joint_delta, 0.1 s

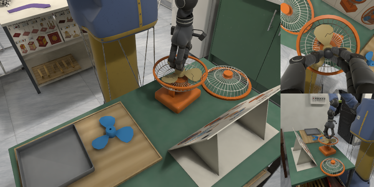R joints 134 10 -130 126 -42 19 -98, 571 19 203, 1 0 -100, 44 -90 0, 19, tips 0 -21 176, 15 21 177, -15 20 177. Torso joints 687. Camera 1140 -468 755, -64 32 -70, 50 87 -5

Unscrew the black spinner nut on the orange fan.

R513492481501525504262485t500532484i500475489m500476490 T501
